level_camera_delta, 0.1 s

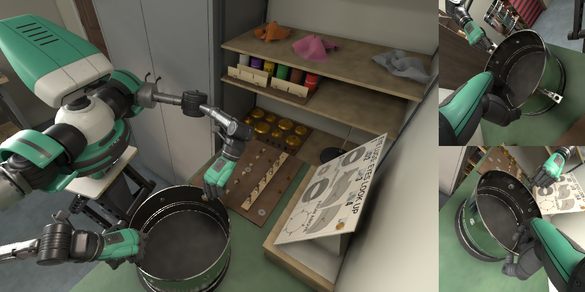R -232 657 269, 9 99 -12, 78 1 63, 16, tips 17 25 106, 17 69 108, 6 44 74, -10 40 66, -21 39 59. L -7 641 468, 11 99 -13, 78 0 62, 14, tips 15 -26 124, 15 -68 125, 6 -43 74, -10 -40 66, -22 -39 59. Base. Camera 833, 0 68 73, 100 0 0

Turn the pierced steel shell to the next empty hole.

R501515502500500500493t500505500i500495500m500500499r500500500l500500500 L504511499500500500493t500495500i500504500m500500500r500500500l500500500 B500500500
